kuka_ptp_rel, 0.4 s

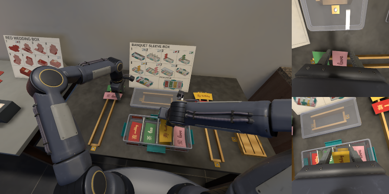R joints -17 19 22 128 -67 39 93, 396 -54 118, 48 7 -87, -8 -99 -12, 58. L joints 19 48 32 75 -47 70 -73, 571 243 49, 0 0 -100, -99 11 0, 63. Torso joints 444. Base. Camera 50 11 655, 65 9 -76, 13 -99 0

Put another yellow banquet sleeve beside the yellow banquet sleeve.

R: PTP_REL {A1 -1.58, A2 5.73, A3 -4.03, A4 2.15, A5 -11.99, A6 -3.15, A7 11.77}
R: GRIP(52.1)
L: PTP_REL {A1 0.27, A2 1.37, A3 -0.84, A4 0.73, A5 -0.78, A6 -2.12, A7 0.52}
